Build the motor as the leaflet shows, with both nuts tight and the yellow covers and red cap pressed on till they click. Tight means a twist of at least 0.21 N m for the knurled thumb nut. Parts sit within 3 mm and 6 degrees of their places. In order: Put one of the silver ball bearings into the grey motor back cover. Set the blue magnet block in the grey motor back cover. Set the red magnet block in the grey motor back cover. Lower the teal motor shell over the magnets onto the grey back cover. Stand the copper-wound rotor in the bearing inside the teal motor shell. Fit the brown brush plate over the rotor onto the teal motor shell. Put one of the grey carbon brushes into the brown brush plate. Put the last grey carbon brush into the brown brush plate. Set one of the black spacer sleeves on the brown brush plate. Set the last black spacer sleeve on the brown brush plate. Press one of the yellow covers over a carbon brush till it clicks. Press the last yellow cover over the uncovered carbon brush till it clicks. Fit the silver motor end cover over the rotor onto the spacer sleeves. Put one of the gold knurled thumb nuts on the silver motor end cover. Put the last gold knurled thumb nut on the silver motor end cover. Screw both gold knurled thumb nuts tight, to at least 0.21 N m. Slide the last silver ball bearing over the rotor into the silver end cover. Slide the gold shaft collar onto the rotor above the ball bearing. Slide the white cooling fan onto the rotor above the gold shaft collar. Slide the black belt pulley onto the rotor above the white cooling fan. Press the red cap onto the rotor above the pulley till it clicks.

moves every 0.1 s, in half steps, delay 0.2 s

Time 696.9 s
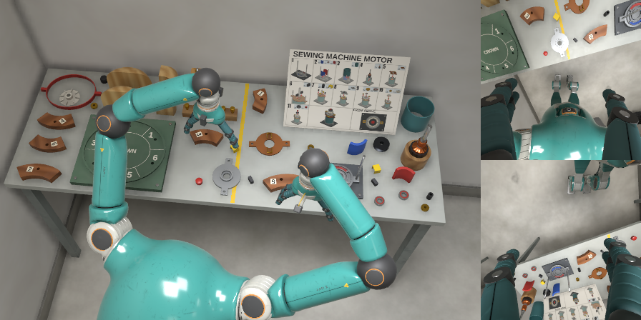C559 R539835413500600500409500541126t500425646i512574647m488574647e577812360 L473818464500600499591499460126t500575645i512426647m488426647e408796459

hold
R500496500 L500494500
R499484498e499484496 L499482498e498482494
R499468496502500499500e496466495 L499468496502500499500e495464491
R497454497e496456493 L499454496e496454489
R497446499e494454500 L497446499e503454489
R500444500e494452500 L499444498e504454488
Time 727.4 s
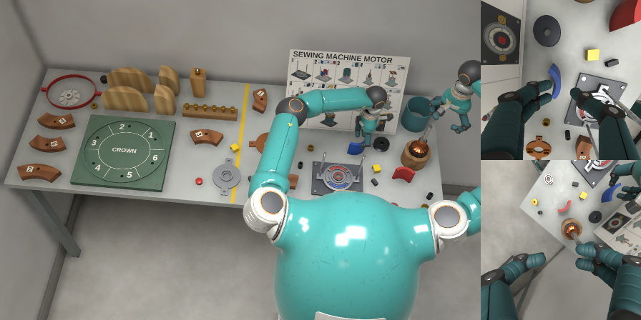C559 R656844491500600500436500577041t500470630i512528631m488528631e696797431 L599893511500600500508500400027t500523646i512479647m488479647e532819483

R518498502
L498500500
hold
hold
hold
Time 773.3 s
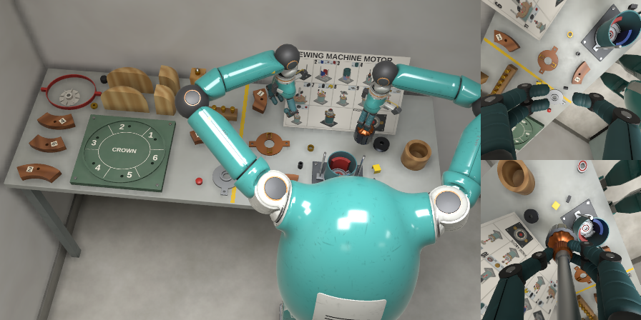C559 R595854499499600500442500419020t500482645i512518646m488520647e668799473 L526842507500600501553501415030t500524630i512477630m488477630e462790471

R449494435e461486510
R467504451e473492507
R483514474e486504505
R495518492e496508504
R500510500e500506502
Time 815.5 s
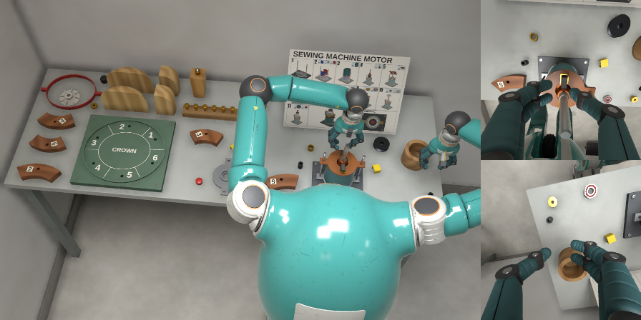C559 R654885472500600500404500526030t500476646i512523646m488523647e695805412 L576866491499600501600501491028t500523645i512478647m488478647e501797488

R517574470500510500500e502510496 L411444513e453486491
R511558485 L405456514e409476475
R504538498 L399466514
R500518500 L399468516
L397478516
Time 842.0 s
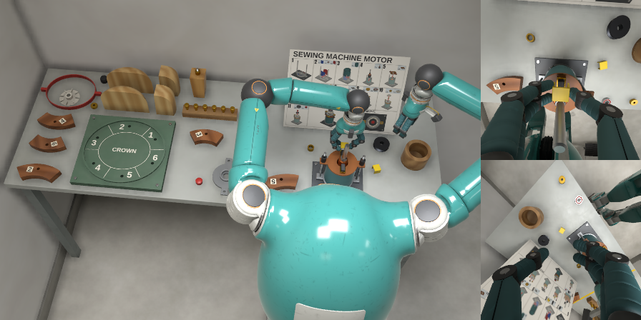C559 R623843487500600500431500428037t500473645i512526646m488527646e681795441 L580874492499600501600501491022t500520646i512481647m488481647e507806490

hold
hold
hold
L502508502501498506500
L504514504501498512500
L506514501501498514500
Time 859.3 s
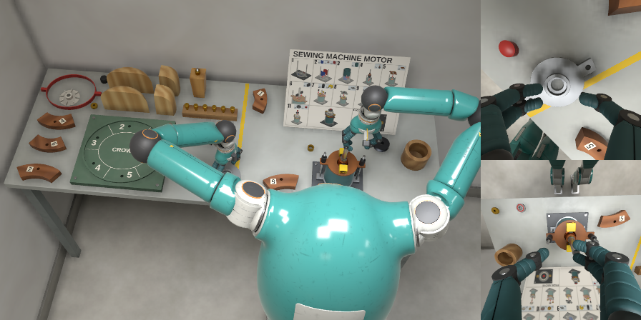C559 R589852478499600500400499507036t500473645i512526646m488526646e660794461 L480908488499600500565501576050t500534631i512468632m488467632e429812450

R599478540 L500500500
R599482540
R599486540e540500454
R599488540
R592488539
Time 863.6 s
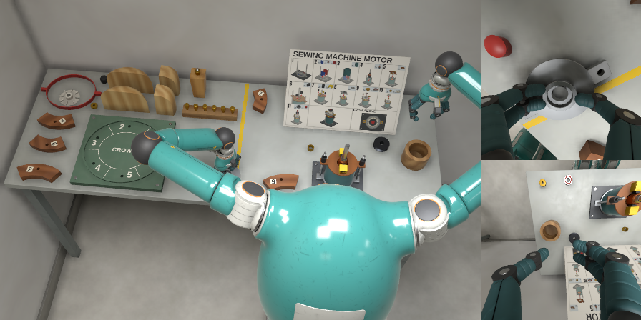C559 R639843498500600499400500508037t500473645i512526646m488527646e683797439 L479915487499600500564500577039t500528630i512472631m488472631e429816451

L504450502500504500500
L514430501500508500500
L532416499500514500500
L548412497500522502500
L562418498498528502500
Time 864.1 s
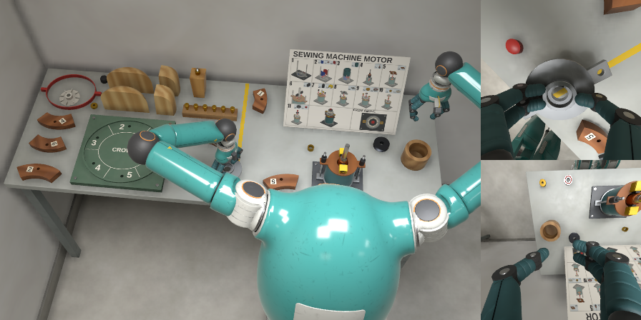C559 R639843497500600500400500508037t500473645i512526646m488527646e683797438 L482901487499600500567500574039t500528630i512472631m488472631e428811448

L572426499498532500500
L578430498500534498500e535480547
L584434495500538500500
L586440495498540500500
L590444497498544500500
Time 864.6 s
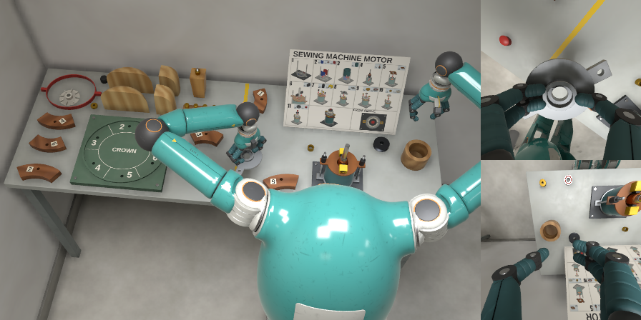C559 R639843498500600499400500508037t500473645i512526646m488527646e683797439 L500880486499600500585500552039t500528630i512472631m488472631e434806455

L592446499500546500500
L594448496500546500500
L594452496500546498500
L594454496500548498500e583480550
L596456496500548500500e587476545
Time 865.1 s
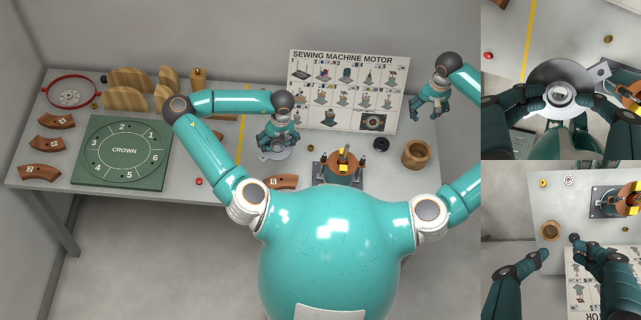C559 R639843497500600499400500508037t500473645i512526646m488527646e683797439 L528864485499600500600501507039t500528630i512472631m488472631e455802476

L596460496500546500500
L598462496500546498500
L600464496500544498500
L600470496500542500500
L600478496500540500500
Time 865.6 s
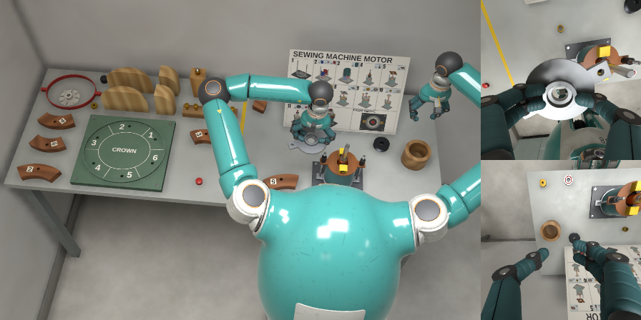C559 R639843497500600499400500508037t500473645i512526646m488527646e683797439 L555853484500600500593500464039t500528630i512472631m488472631e482797486

L598488496500538498500
L578506498500528498500
L552524499502518498500e550508501
L524532500502510498500
L508530499
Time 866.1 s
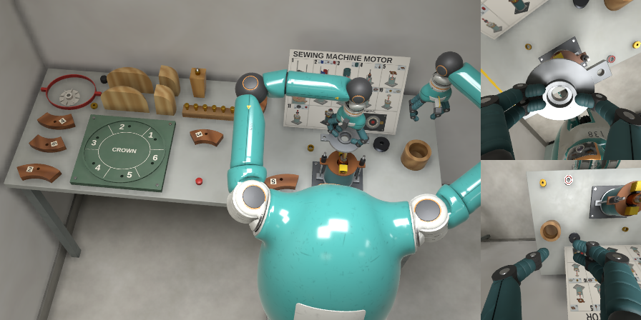C559 R639843497500600499400500508037t500473645i512526646m488527646e683797438 L578853483499600499578500438039t500528630i512472631m488472631e504798488

L500520500
hold
hold
hold
L500500500
hold
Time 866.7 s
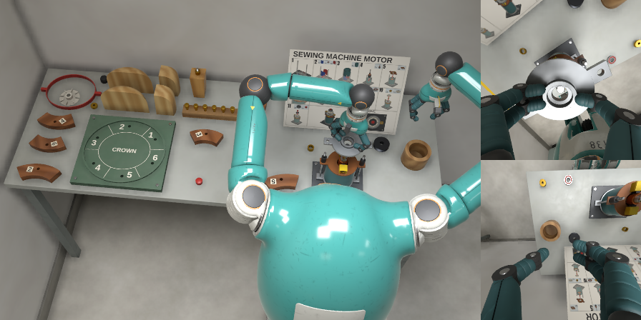C559 R639843497500600500400500508037t500473645i512526646m488527646e683797438 L579857483500600500577500436039t500528630i512472631m488472631e505800489

hold
hold
L500510500498500500500
L500524500
L500540500
L500550500
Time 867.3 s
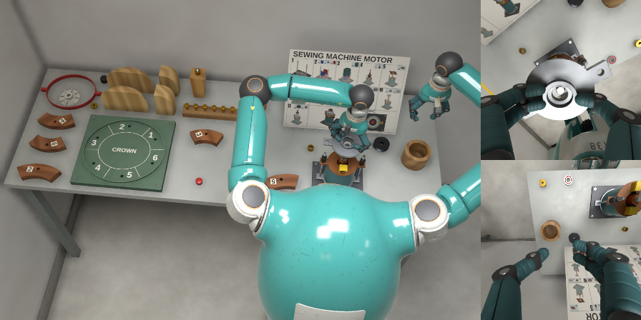C559 R639843497500600500400500508037t500473645i512526646m488527646e683797438 L579859483500600499577499436039t500528630i512472631m488472631e505801489

L500546500
L500536498
L500518498
hold
hold
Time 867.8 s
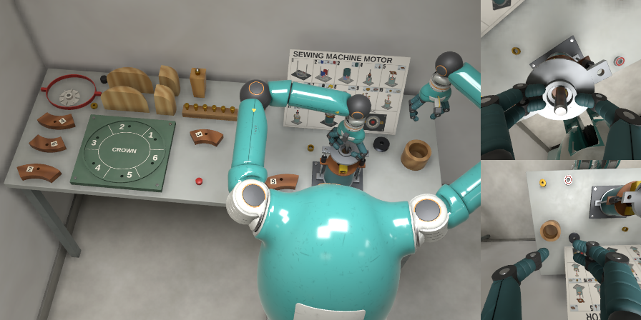C559 R639843497500600499400500508037t500473645i512526646m488527646e683797438 L579870483500600499577499437039t500528630i512472631m488472631e505808490

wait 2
L502500500
L502504500500498500500
L500508500
L500510500
L500508500502500500500
L500508500
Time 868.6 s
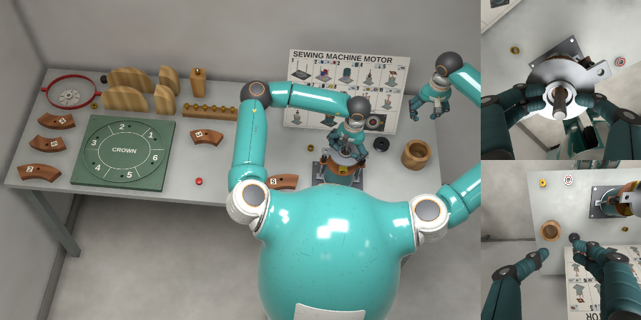C559 R639843497500600500400500508037t500473645i512526646m488527646e683797438 L579872483500600499578499437039t500528630i512472631m488472631e506809490

L500508500
L500510500
L500508500
L500508500
L500508500
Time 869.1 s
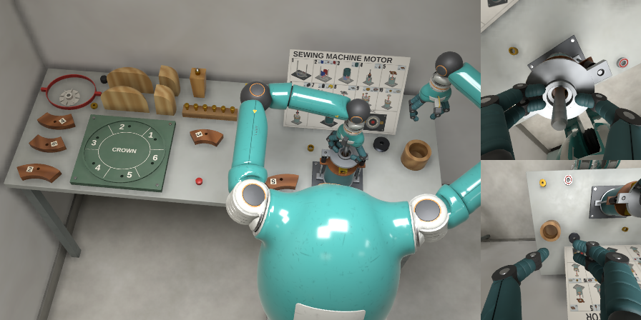C559 R639843497500600500400500508037t500473645i512526646m488527646e683797438 L579874483500600500578500437039t500528630i512472631m488472631e506810490

L500510500
L500508500
L500508500
L500508500
L500510500
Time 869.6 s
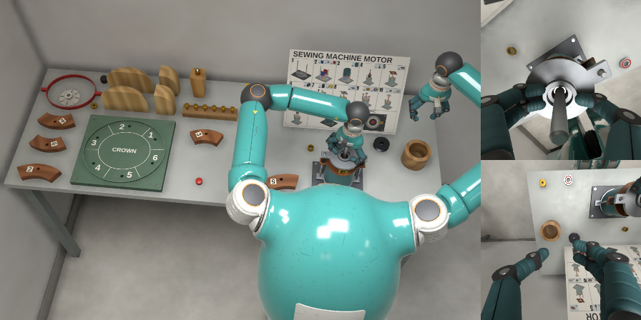C559 R639843497500600499400500508037t500473645i512526646m488527646e683797438 L579877483500600500578500437039t500528630i512472631m488472631e506811491

L500506500
L500502500
hold
hold
R505514487500496500500 Lt500489496i500509497m500509497
R508532475500494500500 Lt500499500i500501500m500501500
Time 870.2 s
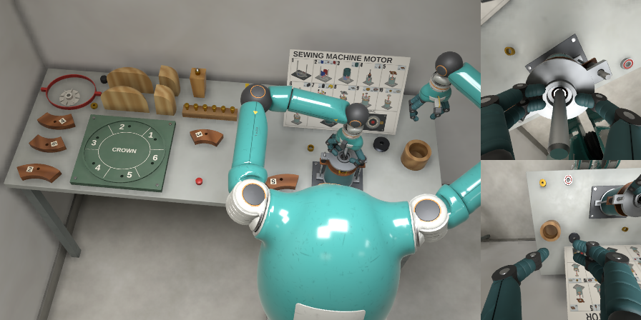C559 R639843497500600500400500508037t500473645i512526646m488527646e683797438 L579879483500600500578500437039t500528630i512472631m488472631e506813491

R514552460500490502500 L500502500t500502500i500499500m500499500
R517564448500484502500 Lt500503500i500497500m500497500
R520572442500480500500 Lt500504500i500496501m500496501
R520576440500480500500 L500500500t500505503i500495504m500495504
R518576440500480500500 L500490500i500495504m500494504
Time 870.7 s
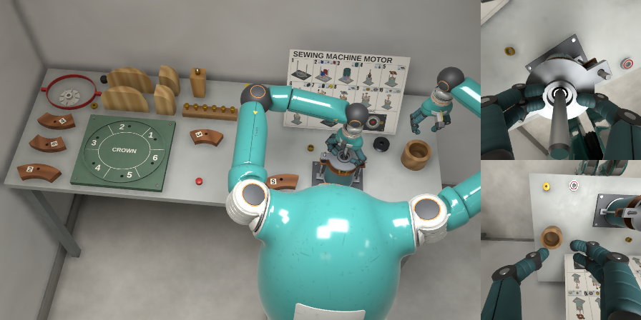C559 R642853489499600500400499500037t500473645i512526646m488527646e688800431 L579879483500600500578500437043t500530630i512470631m488470631e506813491

R520576442500478500500 L500478500i500495504m500495504
R520576442500478500500 L500456500t500501500i500498501m500498501
R520578442500478500500 L498436500i500501499m500501499
R520578442500480500500 L490426503
R518578442500480500500 L481424506
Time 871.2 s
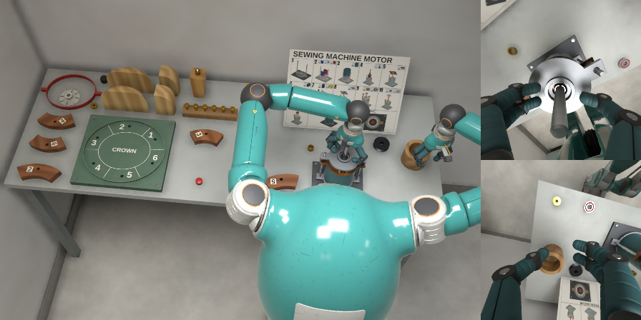C559 R647876471500600500403500477037t500473645i512526646m488527646e694803413 L579872483500600500578500437054t500535633i512464635m488464635e505808490

R518580444500482500500 L455430513
R517578448500484500500 L430440519
R512572459500486500500 L412452523e412472487
R509564471500490500500 L406462524
R504550483 L404472526
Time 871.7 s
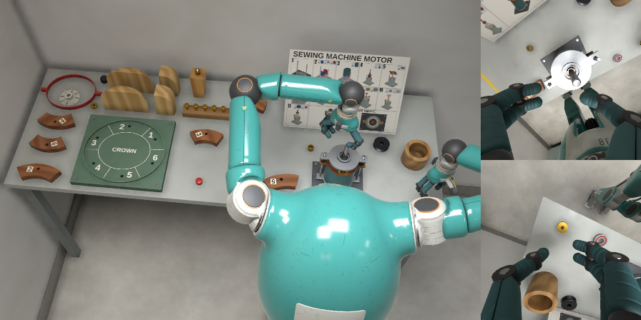C559 R652897456499600500408499461037t500473645i512526646m488527646e696805406 L567853486500600500578500437053t500535632i512466634m488466634e491799488

R504536496 L402476526
R500518500 L400480526
L400482526500500502500
R500500500 L402482526
L404484526e427494455
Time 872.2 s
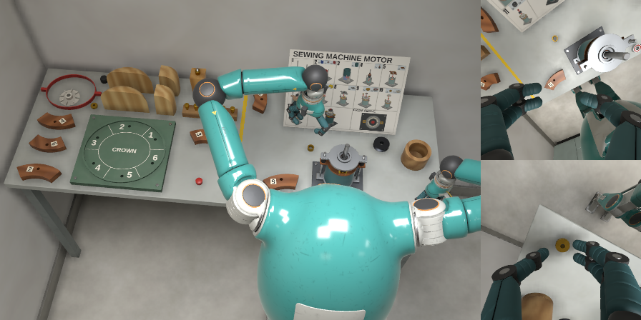C559 R653907453499600500409499458037t500473645i512526646m488527646e696809407 L540846493501600500578499437053t500535632i512466634m488466634e465798480

L410488525
L420488520
L441490516
L463496512
L482498506
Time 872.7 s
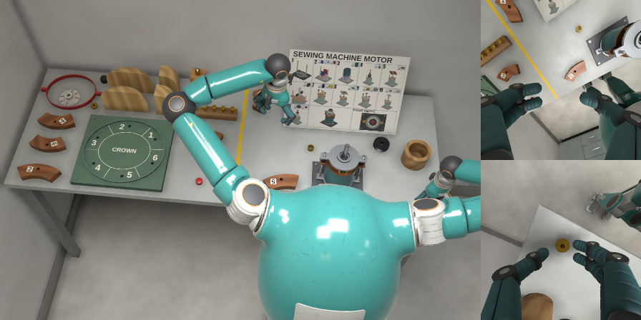C559 R653907453499600500409499458037t500473645i512526646m488527646e696809407 L518843499500600500578500437053t500535632i512466634m488466634e451797471

hold
hold
hold
Lt500501502i500499501m500498501
Lt500510509i500490508m500490508
Lt500525514i500475513m500475513
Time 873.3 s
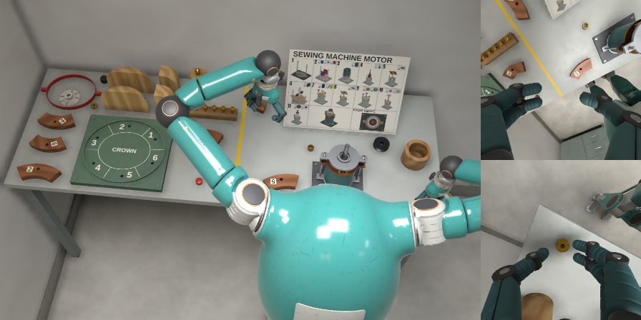C559 R653907453499600500409499458037t500473645i512526646m488527646e696809407 L513842500500600500578500437053t500535632i512466634m488466634e448798468

Lt500532511i500468511m500468511
Lt500528504i500473505m500473505
Lt500517500
Li500493500m500493500
hold
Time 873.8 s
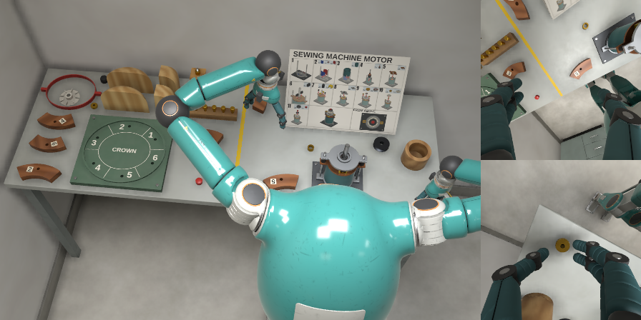C559 R653907453499600500409499458037t500473645i512526646m488527646e696809407 L513842500500600500578500437124t500571646i512430647m488430647e448798468

Li500499500m500499500
R498508500
R496522502e500510518
R494534503e498516524
R496534502
R500528498
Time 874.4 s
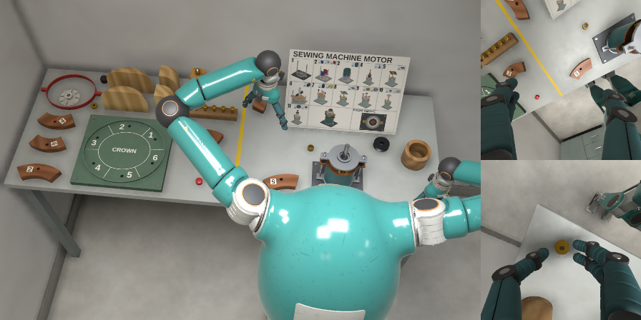C559 R653911454499600500409499458037t500473645i512526646m488527646e696810409 L513842500500600500578500437126t500575646i512426647m488426647e448797468

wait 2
Ri500500501
Rt500499501
hold
R500500500i500501500
R500498500t500505500i500495500m500496500
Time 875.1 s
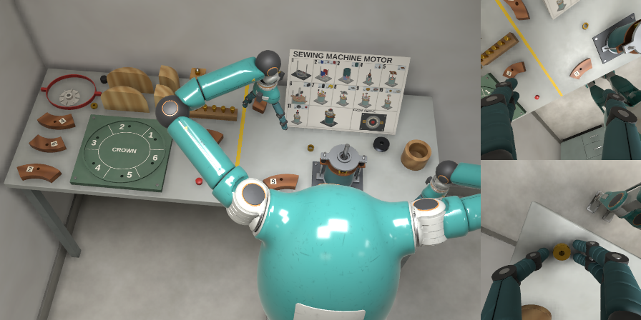C559 R652915453499600500409499458036t500473646i512526647m488527646e696813412 L513842500500600500578500437126t500575646i512426647m488426647e448797468

hold
Rt500506500m500496500
Rt500505500i500495500m500496500
Rt500505500i500495500m500496500
Rt500505500i500495500m500496500
Rt500500499i500500499m500496501
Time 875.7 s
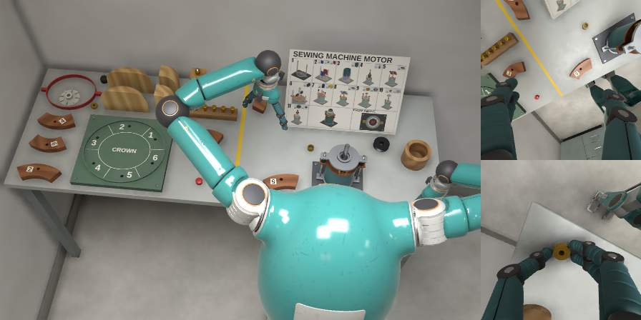C559 R652915453499600500409499458025t500480646i512520647m488522646e696812412 L513842500500600500578500437126t500575646i512426647m488426647e448797468

Rt500499499i500500499m500496500
Rm500498500
Rt500506499i500496500m500499499
Rt500510498i500494499m500497499
Rt500507499i500496499m500499499
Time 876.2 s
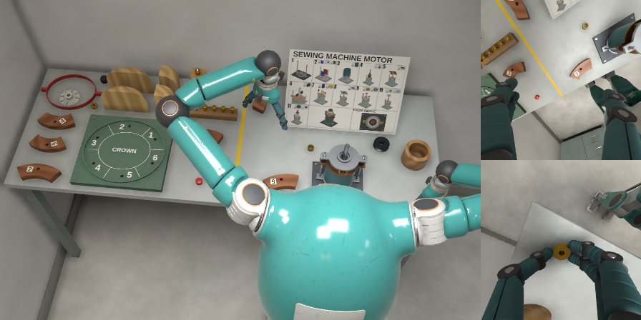C559 R652914453499600500409499458023t500479645i512520646m488518647e696812412 L513842500500600500578500437126t500575646i512426647m488426647e448797468

Ri500495499m500497499
Rt500506498i500494498m500496498
Rm500495498
hold
Rt500507498i500494498m500496499
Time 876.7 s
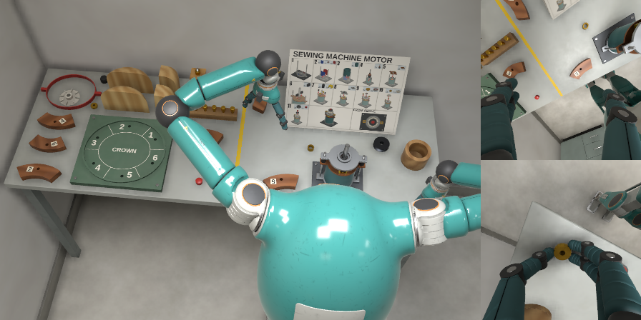C559 R652914453499600500409499458020t500482646i512519647m488519646e696812412 L513842500500600500578500437126t500575646i512426647m488426647e448797468

R500490500 Lt500491500i500508500m500508500
R500474500 Lt500488500i500512500m500512500
R492458505500494500500t500507497i500493498m500495499 Lt500489500i500511500m500511500
R479448510500484500500 Lt500491499i500510499m500510499
R462442518500470500500 Lt500493499i500511499m500511499
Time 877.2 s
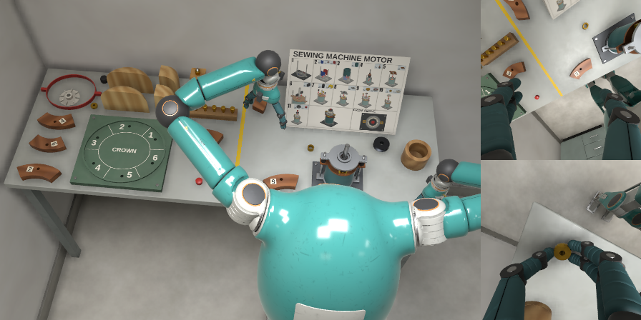C559 R652911454499600500409499458020t500482646i512519647m488518646e696810410 L513842500500600500578500437113t500566646i512436647m488436647e448797468

R444436526500454500500t500508497 Lt500494500i500511500m500511500
R433434531500444500500t500509497i500492497m500494498 Lt500494500i500512500m500512500
R433438531500440500500 Lt500493500i500513500m500513500
R435444529500438500500 Lt500492500i500512500m500512500
R437446529500438500500e478494563 Lt500492500i500512500m500512500
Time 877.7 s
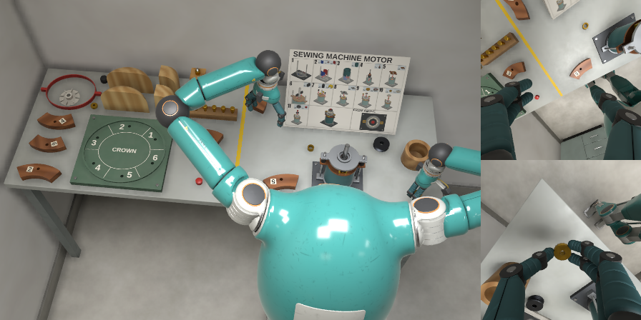C559 R641896459499600500428500431020t500482645i512519646m488518646e695809416 L513842500500600500578500437089t500556646i512450647m488450647e448797468

R439450530500438500500e472490565 Lt500492500i500512500m500512500
R439452530500438500500 Lt500491500i500512500m500512500
R439452528500438500500 Lt500491500i500505500m500505500
R439452528500438500500 Lt500489500i500505500m500505500
R437454529500438500500 Lt500488500m500503500
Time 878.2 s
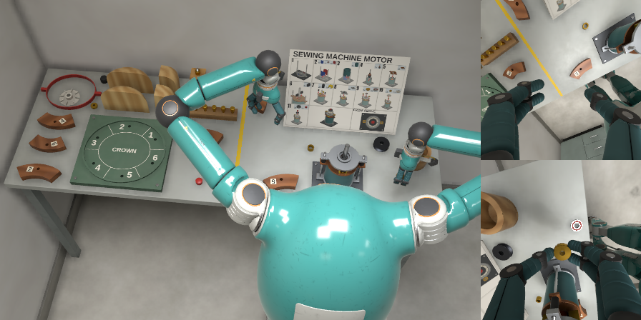C559 R624881467500600500479500402020t500482645i512519646m488518646e688808433 L513842500500600500578500437059t500544646i512468647m488468647e448797468

R435454531500438502500 Lt500499500i500501500m500501500
R431454531500440502500 Lt500492498i500508498m500509498
R429456533500442500500e442484560 Lt500496500i500501500m500501500
R439468528500450500500e447486550 Lt500490498i500506499m500505499
R454484521500466500500 Lt500480494i500513496m500513496
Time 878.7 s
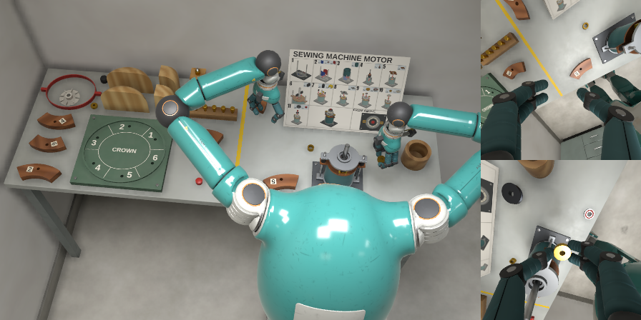C559 R606868476499600499536500407020t500482645i512519646m488518646e676806451 L513842500500600500578500437043t500533646i512474646m488474646e448797468

R471504513500482500500 Lt500500501i500498501m500498501
R489518507502492500500 Lt500505502
R498522502 L500500500
hold
Li500498500m500498500
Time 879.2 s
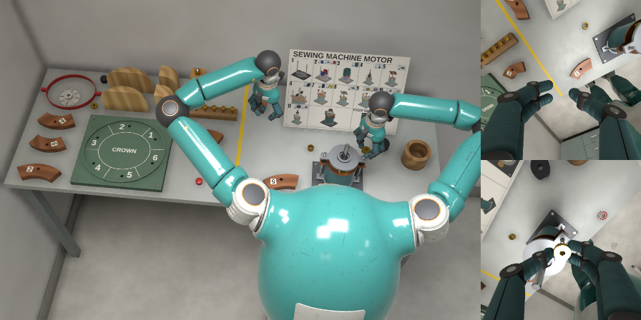C559 R595867481500600500561500421020t500482645i512519646m488518646e667806460 L513842500500600500578500437032t500525645i512476647m488476646e448797468

hold
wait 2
R502502498
R502508498
R500510498498502500500
R500510500
